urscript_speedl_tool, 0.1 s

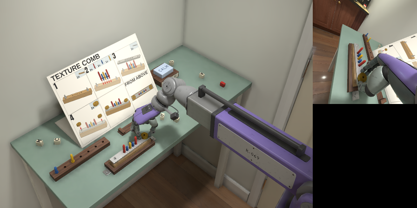R -44 970 884, 0 100 0, -98 0 -17, 23, tips 15 27 122, 24 65 123, 6 65 123, -9 32 78, -18 32 70. Base. Camera 1030, 0 68 74, 100 0 0

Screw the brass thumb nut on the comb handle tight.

speedl(in_tool([0.000, 0.000, 0.000, 0.00, 0.00, 0.00]), a=5)
rq_move(237)
set_thumb([0.000, 0.026, -0.012])
set_index([-0.001, -0.016, -0.001])
set_middle([0.000, -0.016, -0.003])
set_ring([0.000, 0.000, -0.010])
set_little([0.009, -0.005, -0.016])
set_base([0.000, 0.000, 0.00])
